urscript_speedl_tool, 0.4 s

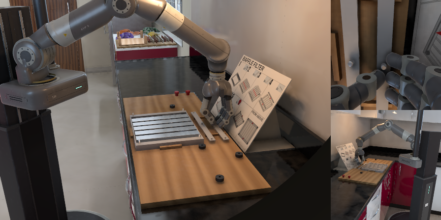R 190 533 1262, 0 100 0, 99 0 17, 0, tips 0 -13 176, 30 9 179, 0 10 178, -30 10 178. Base. Camera 586, -1 36 93, 100 3 0

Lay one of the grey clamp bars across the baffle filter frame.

speedl(in_tool([0.000, 0.001, -0.012, 0.00, 0.00, 0.00]), a=5)
rq_move(255)
set_thumb([0.000, 0.038, -0.024])
set_index([0.000, -0.023, -0.011])
set_middle([0.000, -0.019, -0.011])
set_ring([0.000, -0.019, -0.012])
set_base([0.000, 0.000, 0.000])
